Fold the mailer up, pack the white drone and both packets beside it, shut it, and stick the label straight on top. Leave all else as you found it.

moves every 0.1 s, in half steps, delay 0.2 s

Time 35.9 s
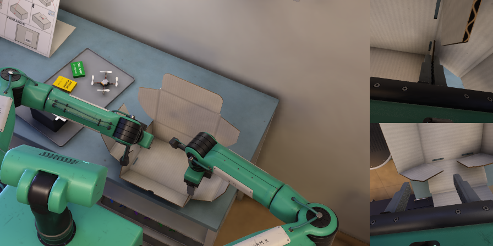C555 R539862440504600506543493590079e602792373 L495877491523586545411500546002e395813488

hold
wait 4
R496520495
R493538489502498499500
R498530501
R508510521
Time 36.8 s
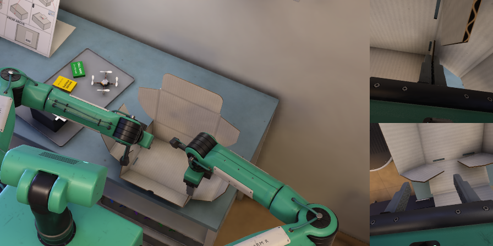C555 R539863439503600506545493589079e602793373 L495877491523586545411500546002e395813488

R517498539
R524498551
R526504557
R522512552499500498500
R516518543498500501500
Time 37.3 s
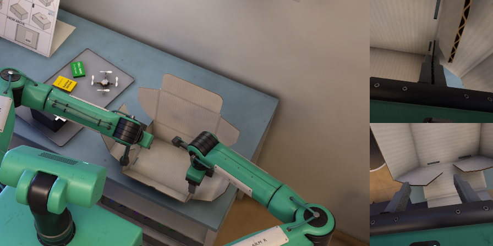C555 R542866445503600506544493589079e601795375 L495877491523586545411500546002e395813488

R511524534496500501500
R506526521495500504500
R499526513493500504500 L497514503
R495526505 L498506501
R495528504 L498500499
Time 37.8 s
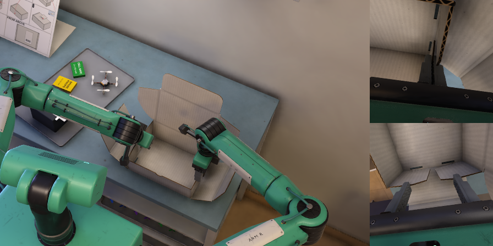C555 R546868455501600502544498590078e598796381 L495877491523586545411500546002e395813488

L499498498
hold
hold
L499498498498500501522
hold
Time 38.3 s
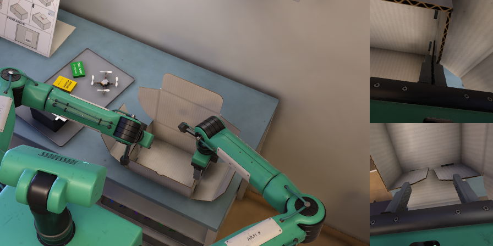C555 R545868456500600502544498590078e597797382 L495877490522587544411500545002e395813488

hold
L500500500
L499496498
L495474491
R499528498496500501490 L489446482498500501506
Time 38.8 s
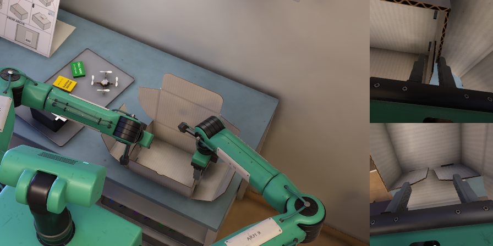C555 R545868456501600502544498590078e597797382 L495877490522587543411500545024e395813488

R499528496 L479420477490500501500e477456506
Re498504507 L469408477480502501500e460448505
L454410490468504503500e438448500
L442422501457506501510
L429440521453506496500
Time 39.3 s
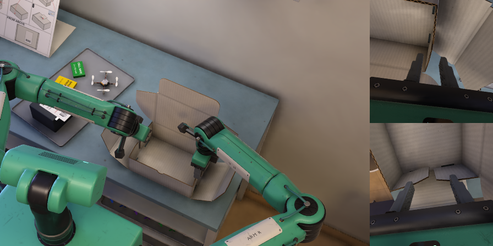C555 R545869456500600502544498590066e597797382 L491865486522589539411502545030e390805489

L417460537455506494500
R501522496 L406482550459504488500
L404498557463502485515
L413522553468502482500e410518458
L433546543471502477500e429526461
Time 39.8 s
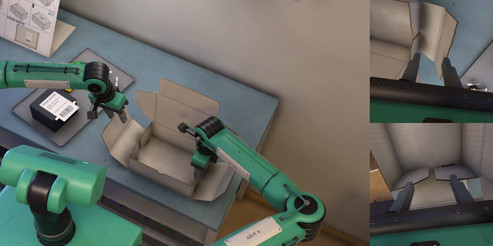C555 R545869456500600501544499590066e597796382 L471848492527596500414524545040e365800484

L456578529475502469500e447540465
L479594516480502466507
L514568496486500473500
L544528480491500482508
L557510472494500487500
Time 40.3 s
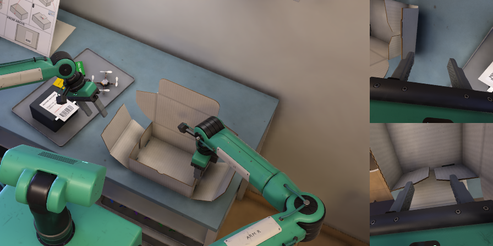C555 R545869456500600501544499590066e597796382 L455863502549584476425554538062e346809474

L555510473495500489513
L558506470492500488500
L568500467492500486504
L573494464494500487500e537516515
L574492461
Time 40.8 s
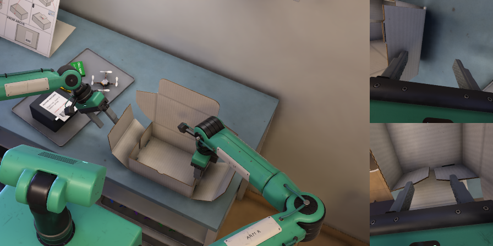C555 R545869456500600501544499590066e597796382 L466868496559575471433566534083e351816475

L574492461499500498500
L576496461
L574500461501500502500
L569502465504500505488
L547510475510500522500e566476528
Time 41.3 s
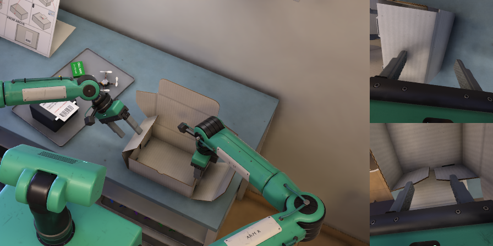C555 R545869456500600501544499590066e597796382 L487867486564570468438572531087e363819480

L522516488519500538491
L507520496525500547500
L500524500526500551489
L497524505532500547500
L496524509539498543488
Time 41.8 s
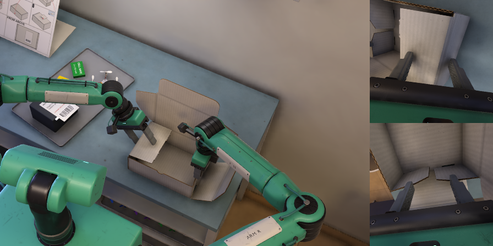C555 R545869456500600501544499590066e597796382 L497869481550583475426556537067e380813486

L496528516545496535500e571466510
L499530521548496524492e564472505
L498530523544496511500
L496528524539496498497
L495522520533498491500
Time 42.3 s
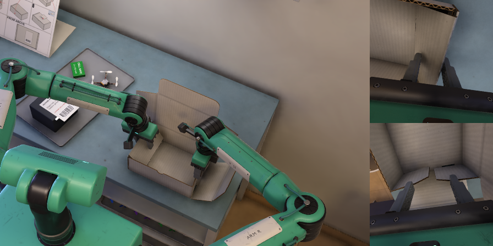C555 R545869456500600501544499590066e597796382 L496876484514598511411507545036e399804490

L498516515525500491488
L495508512513500494500
R501522496 L489500511506500498490
L489496511502498501477
L490494509
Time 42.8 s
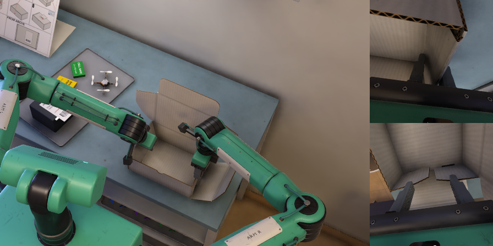C555 R545869456500600501544499590066e597796382 L496880488518592536411500545023e400805490

hold
hold
hold
L495512504498500499504
L497526503e498512499
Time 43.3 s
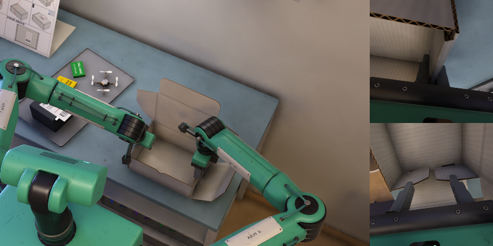C555 R545869456500600501545499589066e597796382 L495880489517591537410499544009e399805490

L497536503e506512498
L497548503e503522497
L496554501
L496550501
L496548501
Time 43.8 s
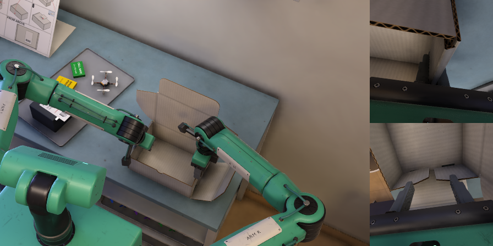C555 R545869456500600501545499589066e597796382 L495882489518591538410500544009e399806490

hold
L497540503502500499504
hold
hold
hold
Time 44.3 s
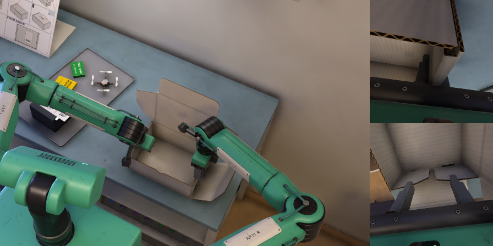C555 R545869456500600501545499589066e597796383 L495884489517592536410500544009e400807489

hold
R501496496 L499526504501502498490
R501470496500496500474 L500514506
R504446493504484501500 L500512506
R507434488507472502500 L502512506502502499500
R509446481511460501500
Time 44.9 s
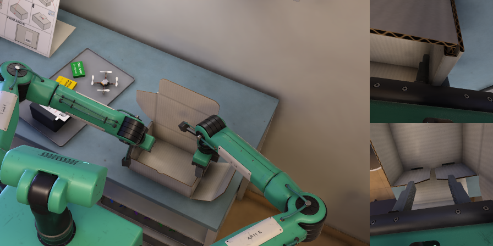C555 R545866456499600501543499590049e597795382 L495884489518592536411500545009e399807489

R511462480513452503500
R513470480514448505500
R515472479514448505500
R515474479514448505500
R515474479512450505500
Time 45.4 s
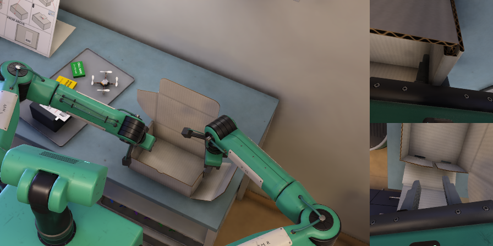C555 R548854451494599510504490599040e603791371 L495884490517592536411499545009e399807489

R526478481511450503500
R536486480513448503500
R551494480514448505500e515506440
R559500480514448505500e514508438
R563502481514448505500e511508443
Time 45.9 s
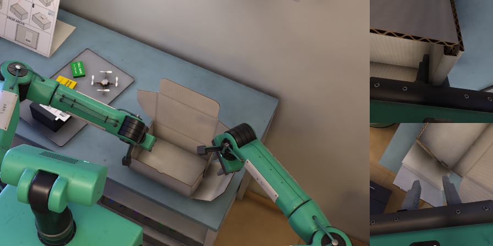C555 R555848446484597517460478589040e607791357 L495884490517592535411499545009e399807489

R565502480514448505500
R566500482514448505500
R561508481514450505515
R554526483515460510500
R544550486517470516500
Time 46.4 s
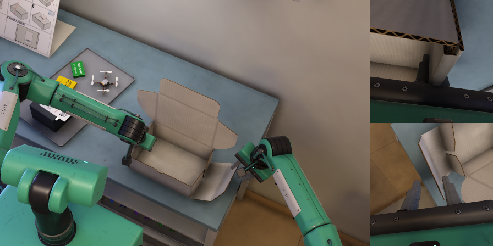C555 R572849441471594519427466559040e610794342 L495884490517592535411499545009e399807489

R533578491519482526500
R514594498519492532515
R470574519517500531500e495544505
R425538537513500525513e495532528
R410510543512500522500e495526535 L497510503
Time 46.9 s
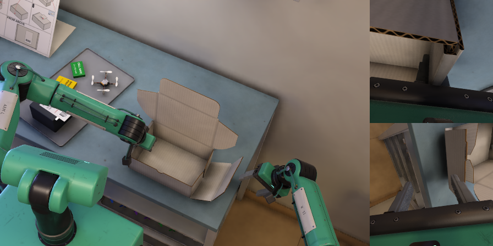C555 R581866438449582526427443537070e610803334 L495884490517592535411499545009e399807489

R419498539509500518504
R426492535508500512500
R427492535504500507500
R423492538
R421494538
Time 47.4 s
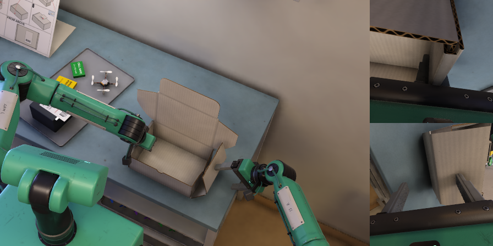C555 R560868449436570533438428531087e608810341 L495884490517592535411499545009e399807489

R423498536499500496500e491498558
R430500532496500493488e490492561
R452508521488500478500e490476563
R478518510481500462479e488460570
R492522502477500452500e484448577
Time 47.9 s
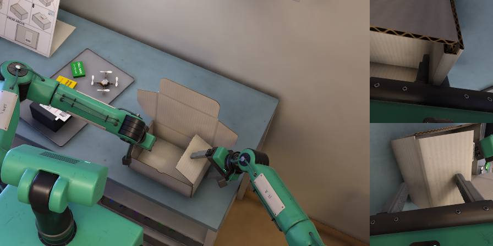C555 R542868458438572531436431533078e606811354 L495884490517592535411499545009e399807489

R498522499476500449490
R504522501481502445500
R507524504489502443487
R514528506499504444500
R515530510509504448492
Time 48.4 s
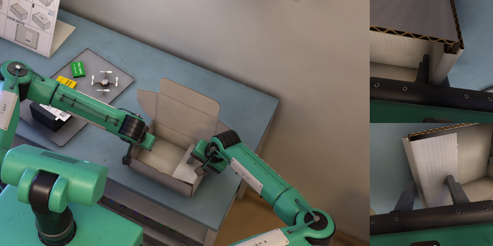C555 R542873459476596516414472543048e602798372 L495884490517592535411500545009e399807489

R522530511518506458500
R522528511525504468497
R517522508527502478500
R512514507523500485488
R513506503512500492500
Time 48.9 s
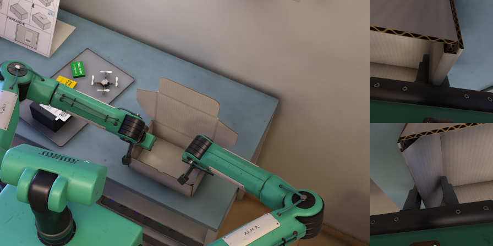C555 R546880462514595529411500545034e597794383 L495884490517592534411500545009e399807489

R516500498505500496490
R515496496502502499477
R513494494
hold
hold
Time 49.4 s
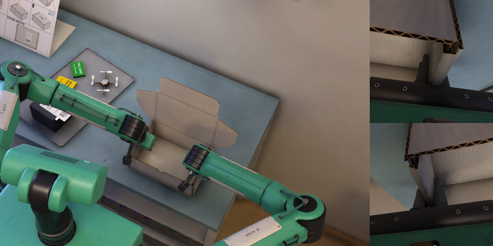C555 R548881462518591537411499545010e598796381 L495884490517592535410500544009e399807489

R504496501500500500500
hold
hold
hold
hold
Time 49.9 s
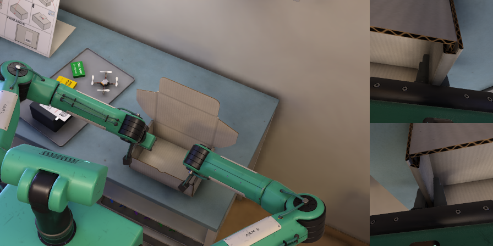C555 R548881462519591536411501545008e598796381 L495884490517592535410500544009e399807489

R504510499501500502504 L496510501506502498504
R502524499
R502536499
R504550499
R503556497
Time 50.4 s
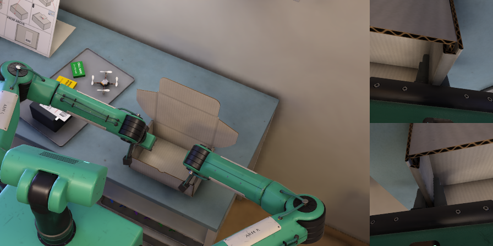C555 R548881462519591537411500545009e598796381 L495884490517592535410500544009e400807489

R503546497497502503500
R501528498497502503504 L498506501
R503510497499502502513 L496502501503502497513
R504504499
L496502501
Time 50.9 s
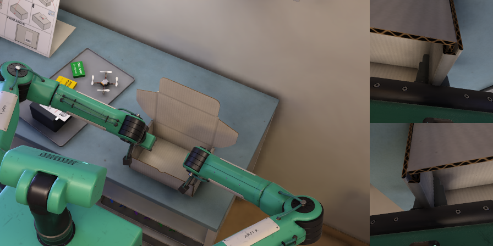C555 R548885462518592536411500545019e597798382 L495884490517592535410500544009e400807489

R502504499
L496504499
R502508499 L496508499
R502512499 L496512499
R502520499 L496520499
R502528499 L496528499
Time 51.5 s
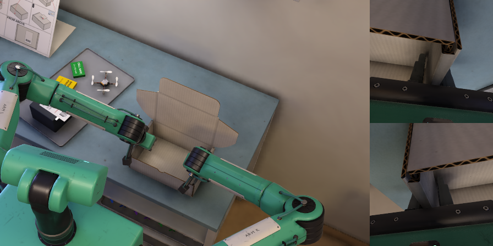C555 R549885462518591536411500545022e598799381 L495884490518591536410500544022e399807489

R502536499 L496536499e501516498
R502542499 L496542499502502499500
hold
L496540501
hold
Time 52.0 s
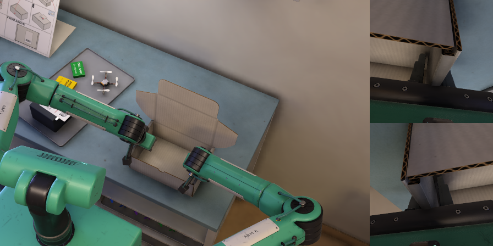C555 R548886462517592535411499545022e597799382 L495884490518592535410500545022e400807489

hold
R506512500505500495506e500502500 L495512504508500498506
R506486500505500495513 L495486504508500498513
R502462493503500497500 L491460496506502498500
R497438482500500500500 L486434485500502500500
